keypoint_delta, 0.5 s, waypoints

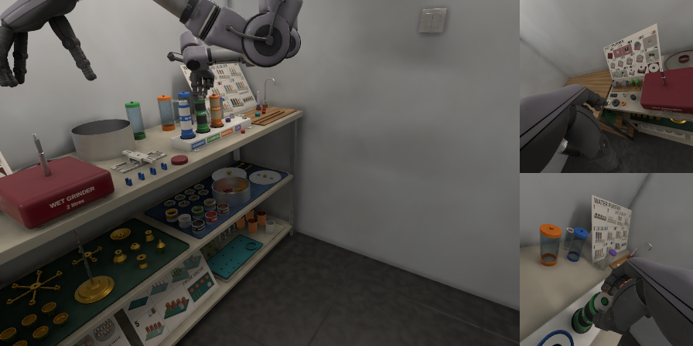R -247 247 1258, -11 99 2, 21 0 98, 40, tips 15 19 124, 23 74 125, 5 75 125, -12 41 59, -28 39 53. L -355 68 560, 0 100 0, 98 0 18, 96, tips 15 12 123, 26 -105 124, 5 -106 125, -16 -106 122, -40 -102 103. Base. Camera 1252, -1 42 91, 100 3 0

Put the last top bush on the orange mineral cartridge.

R502488502498500496502500504t500499500i500503500m500502500r500499507l501499506 L499500500 B500500500
